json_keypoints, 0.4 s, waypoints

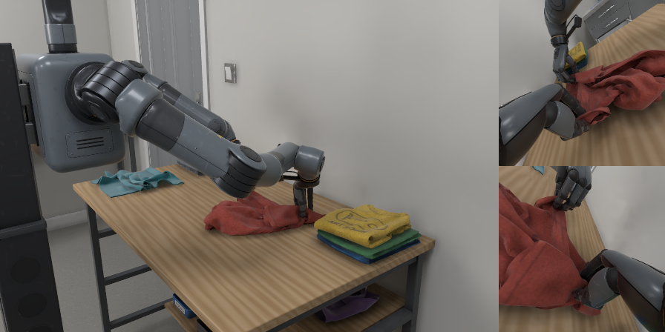R 651 -160 817, 4 -4 -100, 57 82 -1, 6, tips 16 36 123, 24 58 125, 6 59 124, -14 58 121. L 592 53 849, 1 -5 -100, -33 94 -5, 0, tips 15 -39 123, 24 -52 125, 6 -51 126, -13 -48 121. Base. Camera -201 -1061 1335, 56 78 -29, 81 -59 -2
{"right": {"points": [645.9, -155.5, 937.1, 643.3, -171.1, 817.4, 658.3, -149.6, 817.1], "thumb": [16.0, 35.9, 123.1], "index": [24.5, 58.2, 124.9], "middle": [5.6, 59.0, 124.0], "ring": [-13.6, 58.5, 121.0]}, "left": {"points": [590.7, 58.9, 968.6, 588.4, 62.0, 848.3, 595.1, 43.1, 849.3], "thumb": [15.5, -38.9, 123.4], "index": [23.9, -51.6, 124.5], "middle": [5.6, -51.1, 126.1], "ring": [-12.6, -47.6, 121.3]}, "base": [0.0, 0.0, 0.000]}

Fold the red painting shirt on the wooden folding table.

{"right": {"points": [646.0, -155.5, 933.9, 640.9, -174.9, 814.2, 661.1, -145.8, 813.9], "thumb": [16.8, 30.9, 123.3], "index": [24.9, 63.0, 124.0], "middle": [5.6, 62.9, 124.5], "ring": [-14.2, 62.6, 121.0]}, "left": {"points": [593.1, 66.7, 969.4, 590.8, 69.8, 849.0, 597.4, 50.9, 850.1], "thumb": [23.0, -79.2, 100.6], "index": [21.9, -27.7, 111.6], "middle": [5.6, -34.9, 116.7], "ring": [-13.1, -48.1, 121.2]}}
